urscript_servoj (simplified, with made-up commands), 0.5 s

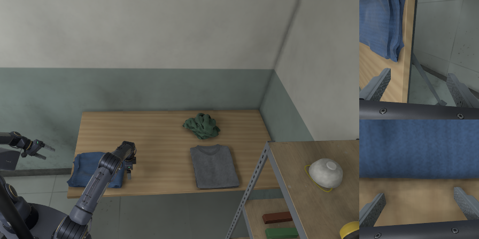R joints -5 64 -7 62 -17 57 72, 618 -178 21, -1 0 -100, 87 48 -1, 110. L joints 54 39 24 98 22 43 -27, 480 320 73, 35 -63 -69, -34 61 -72, 90. Torso joints 518. Base. Camera -365 -782 1603, 69 21 -70, 37 -93 8
right: servoj([-0.0841, 1.1124, -0.1197, 1.0794, -0.2951, 0.9869, 1.2631])
right: rq_move(1)
left: servoj([0.9449, 0.6826, 0.4176, 1.7055, 0.3829, 0.7466, -0.4650])
left: rq_move(47)
set_torso([0.518])
set_base([0.000, 0.000, 0.0000])

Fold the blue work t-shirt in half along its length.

right: servoj([-0.0994, 1.1050, -0.1223, 1.1028, -0.2950, 0.9748, 1.2781])
left: servoj([0.9422, 0.6824, 0.4162, 1.7063, 0.3819, 0.7462, -0.4623])
set_base([0.000, 0.000, -0.0001])
